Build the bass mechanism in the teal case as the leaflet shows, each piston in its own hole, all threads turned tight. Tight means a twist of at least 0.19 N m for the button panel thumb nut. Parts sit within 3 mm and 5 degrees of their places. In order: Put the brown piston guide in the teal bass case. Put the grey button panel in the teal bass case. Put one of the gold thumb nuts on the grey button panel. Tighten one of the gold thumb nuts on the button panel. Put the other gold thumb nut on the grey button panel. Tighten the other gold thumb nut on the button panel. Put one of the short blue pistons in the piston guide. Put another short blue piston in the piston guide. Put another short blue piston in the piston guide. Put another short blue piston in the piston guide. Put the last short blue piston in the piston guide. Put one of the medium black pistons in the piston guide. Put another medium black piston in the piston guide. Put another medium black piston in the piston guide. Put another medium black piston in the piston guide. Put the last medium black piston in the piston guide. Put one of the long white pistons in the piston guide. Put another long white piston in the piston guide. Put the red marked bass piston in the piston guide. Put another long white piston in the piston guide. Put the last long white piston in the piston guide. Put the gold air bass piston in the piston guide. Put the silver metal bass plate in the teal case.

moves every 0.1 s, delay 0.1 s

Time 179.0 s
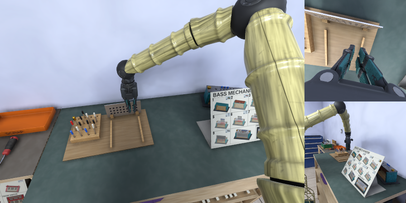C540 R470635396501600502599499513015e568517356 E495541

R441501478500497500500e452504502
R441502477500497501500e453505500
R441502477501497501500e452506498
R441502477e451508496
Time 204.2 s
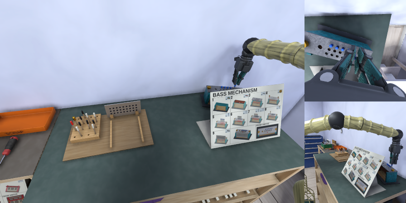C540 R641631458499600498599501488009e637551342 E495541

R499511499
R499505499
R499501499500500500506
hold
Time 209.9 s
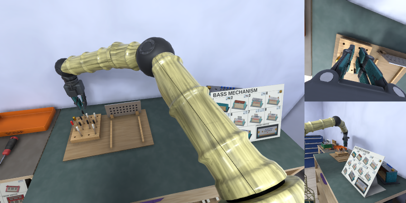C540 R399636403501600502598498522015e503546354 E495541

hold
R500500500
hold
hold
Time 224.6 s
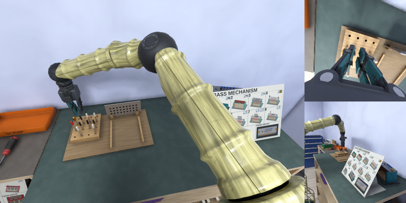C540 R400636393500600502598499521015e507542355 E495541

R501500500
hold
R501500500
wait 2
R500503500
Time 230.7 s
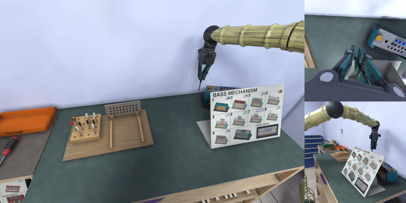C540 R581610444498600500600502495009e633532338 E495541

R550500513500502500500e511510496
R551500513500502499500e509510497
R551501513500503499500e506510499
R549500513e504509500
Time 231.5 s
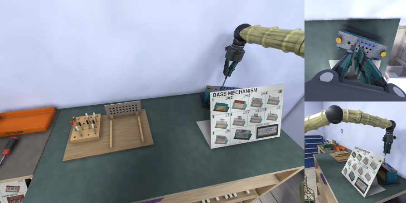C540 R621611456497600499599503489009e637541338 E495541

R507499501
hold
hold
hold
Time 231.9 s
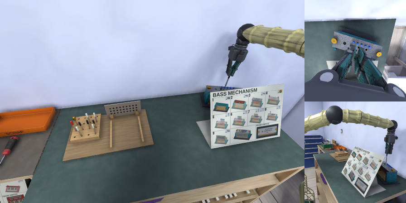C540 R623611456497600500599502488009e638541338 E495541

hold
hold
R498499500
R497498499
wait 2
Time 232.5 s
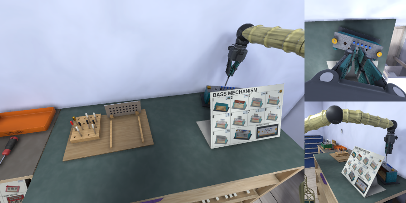C540 R623611456498600500599502488009e637541338 E495541

hold
hold
R500503500
R500508500499500500500
R500514500
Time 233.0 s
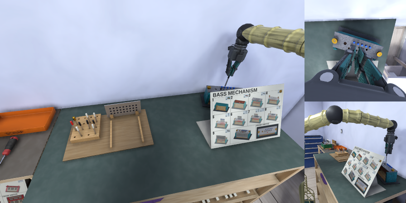C540 R623611456498600500599502488009e637541338 E495541

R499518500
R499521499500501500500e503511501
R500522499
R500523499500500500500
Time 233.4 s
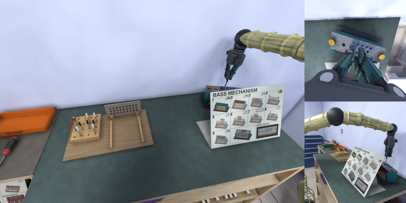C540 R623619456498600499599502488009e637544339 E495541

R499522500
R499522500
R499520499
R499515500
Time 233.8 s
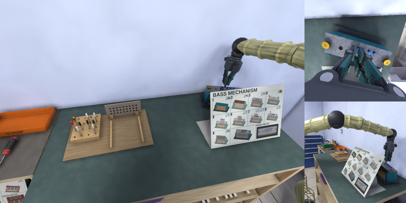C540 R623630456497600499599502488009e637549341 E495541

R499510499
R499504499
R499500500500500500506
hold
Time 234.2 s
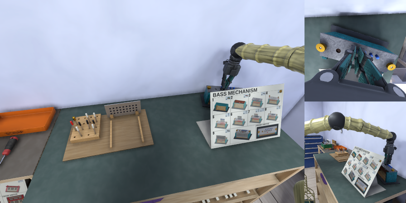C540 R623635456497600499599502488009e637550341 E495541

hold
hold
R500499499
hold
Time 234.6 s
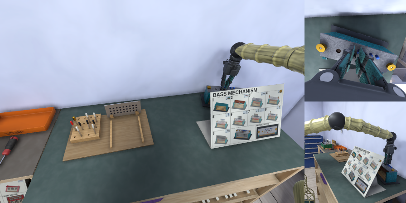C540 R623635457497600499599502488015e637550341 E495541

hold
hold
R495494499
R489489497e503496495
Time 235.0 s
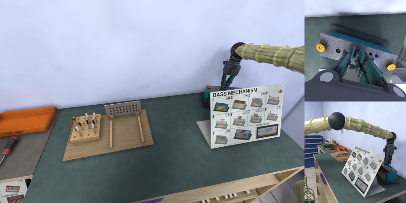C540 R622634456497600499599503488015e637550341 E495541

R478487492501499500500
R466489487500498500500
R453493485500498499500
R444499483500497499500e497489499
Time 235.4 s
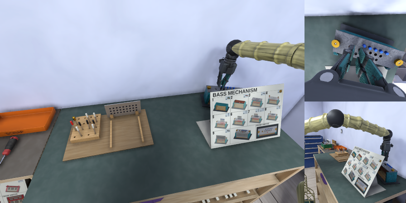C540 R608630451498600500599502490015e638544339 E495541

R440501481500497500500e496491500
R441501480500497500500e493490502
R441501480500497500500e490491505
R440501480500497501500e487490507
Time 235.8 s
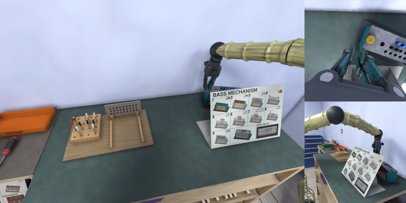C540 R583630442499600500600501495015e635540340 E495541

R440502481500497501500e484491509
R441501481500497500500e482492510
R441501481500497500500e480492511
R441501480e477491512
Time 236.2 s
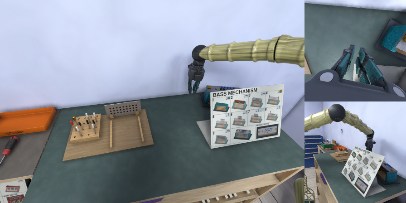C540 R560631435499600501600501499015e629537342 E495541

R441501480500497500500e475492513
R440501481500497500500e472493514
R441502481500497500500e470493514
R441502480500497500500e468494514
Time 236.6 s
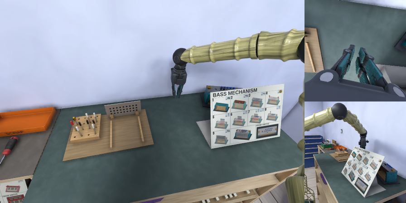C540 R531632425500600501600500503015e614532350 E495541

R441501480500497500500e466494514
R441501481500497501500e465494513
R441502481500497501500e463496513
R441502480500497500500e460497513
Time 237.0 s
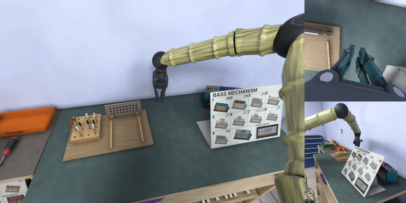C540 R505633416499600501600501508015e598529355 E495541

R441502480500497500500e458497512
R441501481501497500500e457498510
R441502481501497500500e456500509
R441502480500497500500e455501508
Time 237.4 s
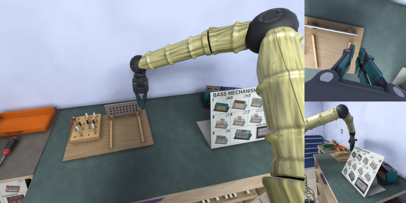C540 R480634407500600502599500512015e579528360 E495541

R441501480500497500500e453501507
R441501481e453502505
R441501480501498501500e452503503
R441502480500497501500e451504501
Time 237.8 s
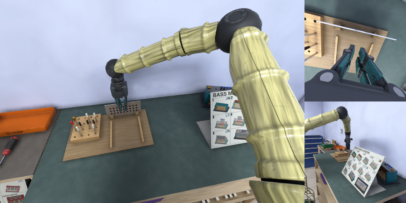C540 R454635398500600502599499516015e557529362 E495541

R441502480500497500500e450506500
R442502481501497500500e451507498
R449502483501497500500e457507496
R457501485e464507496
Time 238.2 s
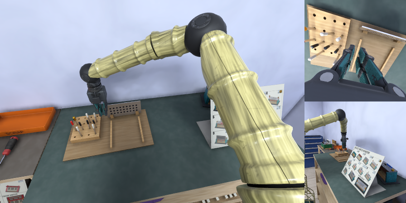C540 R429636389501600502598498521015e536532361 E495541

R471500490500498501500
R483500494
R493500498
hold
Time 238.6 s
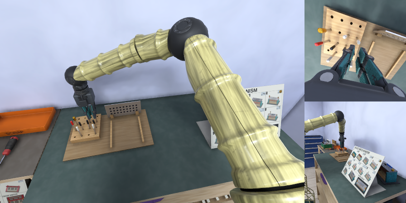C540 R420636386501600502597499522015e528534360 E495541

hold
hold
hold
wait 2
R501500500
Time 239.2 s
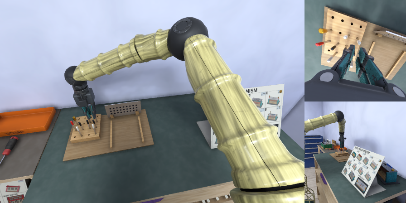C540 R420636386500600502597499522015e528534360 E495541

hold
hold
hold
R500504499
R499507499
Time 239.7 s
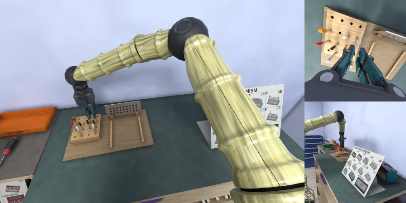C540 R421636386500600502597499522015e528534360 E495541

R499511499500500501500
R499513499
R500512499
R500508499e500507502
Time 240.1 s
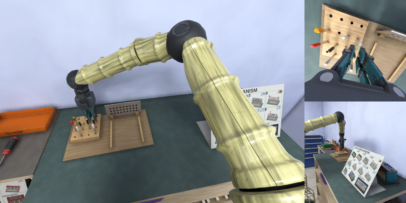C540 R420641386500600502597500522015e527536360 E495541

hold
R500501500
hold
R500500500500500500493
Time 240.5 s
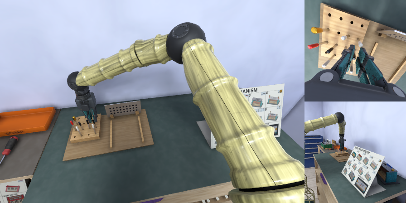C540 R420643386499600502597500522015e527537360 E495541

hold
hold
hold
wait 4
R500494500
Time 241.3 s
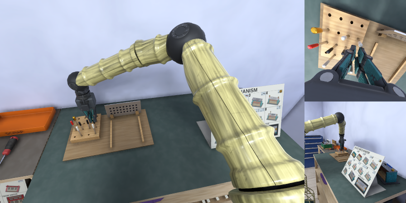C540 R420643386499600502598500522009e528537361 E495541

R500486500
R501474500
R505466501e511482496
R515464505500501500500e520482498
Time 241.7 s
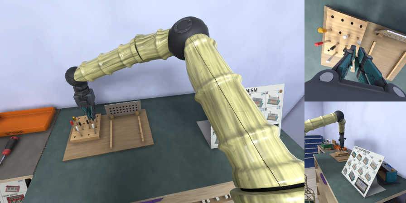C540 R421632386499600502597500522009e530531359 E495541

R526471508e528483499
R538481512500502500500e536486500
R546490515499503500500e542491502
R550495516499503500500e544494502
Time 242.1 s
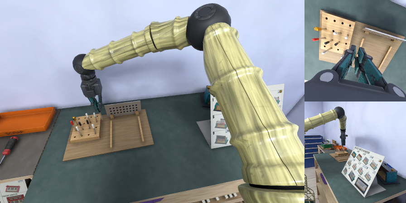C540 R437623391499600502598501519009e545525359 E495541

R551496517e544494500
R550497516500502499500e542496498
R550497516500503499500e542497497
R550497515499502500500e542497496
